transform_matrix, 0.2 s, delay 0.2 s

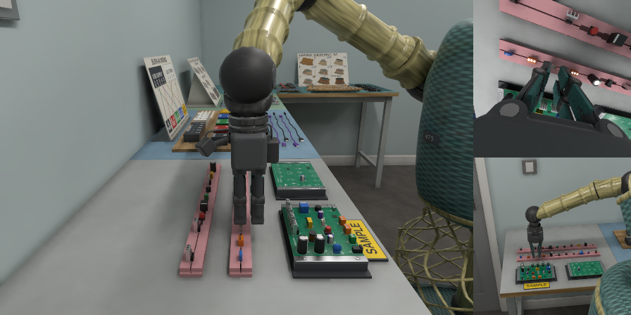R 685 260 53, 0 0 -100, -6 -100 0, 17. Camera 729 772 327, -5 -95 -32, -100 5 -1
matrix: 0.998 -0.061 -0.002 0.685 -0.061 -0.998 0.001 0.260 -0.002 -0.001 -1.000 0.053; gripper: 0.017

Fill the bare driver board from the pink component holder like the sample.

matrix: 0.998 -0.065 0.000 0.685 -0.065 -0.998 0.002 0.260 0.000 -0.002 -1.000 0.050
